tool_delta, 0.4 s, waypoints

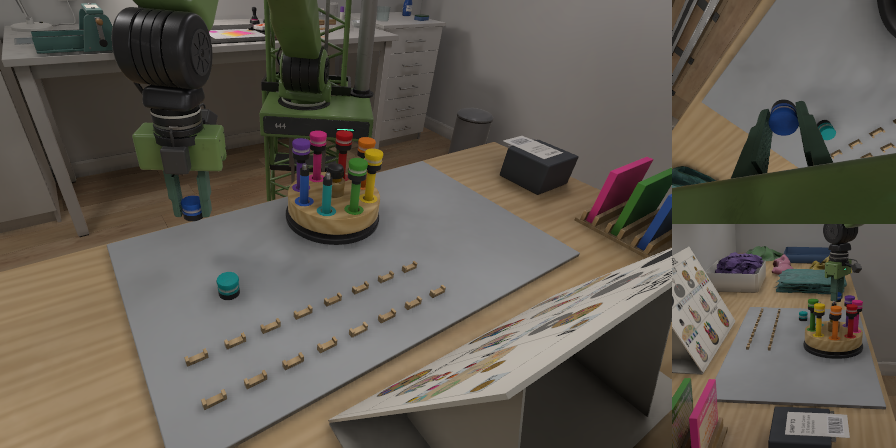R -202 359 524, 0 100 0, 100 0 6, 30. Base. Camera 442, 3 57 82, 100 -6 0

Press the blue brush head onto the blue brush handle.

R556626419500500500470 B500500500
